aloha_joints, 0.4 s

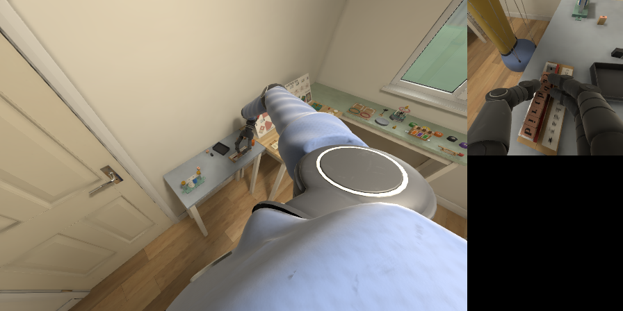R joints 74 46 -142 39 -46 81 82, 664 -658 48, -27 69 -67, 96 27 -10, 13, tips 0 -19 177, 15 14 177, -15 20 178. Torso joints 923. Base. Head -43 49. Camera 115 -64 935, 48 -45 -76, -68 -73 0
[1.291, 0.808, -2.478, 0.683, -0.798, 1.415, 1.432, 0.09, 0.000, -0.019, 0.177, 0.015, 0.014, 0.177, -0.015, 0.020, 0.178, 0.923, 0.000, 0.000, 0.000, -0.754, 0.852]

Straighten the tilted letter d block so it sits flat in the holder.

[1.313, 0.919, -2.336, 0.821, -0.800, 1.242, 1.376, 0.00, 0.000, -0.016, 0.176, 0.015, 0.013, 0.177, -0.015, 0.016, 0.177, 0.923, 0.000, 0.000, -0.001, -0.753, 0.851]
